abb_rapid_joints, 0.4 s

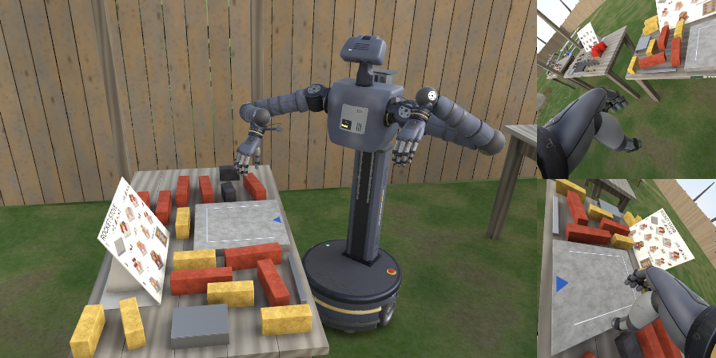R joints 62 58 -59 119 53 -78 49, 533 -232 218, 0 0 -100, 99 11 1, 71, tips 15 5 124, 21 90 126, 4 92 125, -12 91 122, -28 93 108. L joints 37 82 0 133 84 -96 43, 392 341 375, 0 0 -100, -100 0 0, 71, tips 15 -5 125, 21 -90 126, 4 -92 125, -12 -91 122, -28 -92 108. Torso joints 647. Base. Camera 1769 856 951, -70 -57 -43, -63 78 0
T_ROB_R: MoveAbsJ [61.7,58.3,-58.6,118.6,52.5,-77.6,49.1], vmax, fine, tool0;
T_ROB_R: g_MoveTo 71.2;
T_ROB_R: Set_thumb [15.2,4.9,124.4];
T_ROB_R: Set_index [21.0,90.3,125.5];
T_ROB_R: Set_middle [4.1,92.0,125.3];
T_ROB_R: Set_ring [-12.4,91.0,121.6];
T_ROB_R: Set_little [-27.8,92.7,107.9];
T_ROB_L: MoveAbsJ [37.5,81.9,-0.2,133.3,84.3,-95.7,43.1], vmax, fine, tool0;
T_ROB_L: g_MoveTo 70.8;
T_ROB_L: Set_thumb [15.3,-4.9,124.9];
T_ROB_L: Set_index [20.9,-89.9,125.6];
T_ROB_L: Set_middle [4.1,-91.6,125.3];
T_ROB_L: Set_ring [-12.4,-91.1,121.6];
T_ROB_L: Set_little [-27.7,-92.5,107.9];
Set_torso [647.3];
Set_base [0.0,0.0,0.0];

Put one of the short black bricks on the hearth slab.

T_ROB_R: MoveAbsJ [55.6,69.5,-60.5,120.8,46.0,-74.6,62.7], vmax, fine, tool0;
T_ROB_R: g_MoveTo 72.2;
T_ROB_R: Set_thumb [15.2,2.9,124.4];
T_ROB_R: Set_index [21.0,90.8,125.6];
T_ROB_R: Set_middle [4.0,90.5,125.3];
T_ROB_R: Set_ring [-12.5,90.6,121.6];
T_ROB_R: Set_little [-28.0,92.3,107.9];
T_ROB_L: MoveAbsJ [38.4,81.8,-0.9,133.2,84.4,-95.9,43.1], vmax, fine, tool0;
T_ROB_L: g_MoveTo 72.3;
T_ROB_L: Set_thumb [15.3,-2.9,124.9];
T_ROB_L: Set_index [20.9,-90.9,125.6];
T_ROB_L: Set_middle [4.1,-90.4,125.3];
T_ROB_L: Set_ring [-12.4,-90.8,121.6];
T_ROB_L: Set_little [-27.9,-91.3,108.0];
Set_torso [646.2];
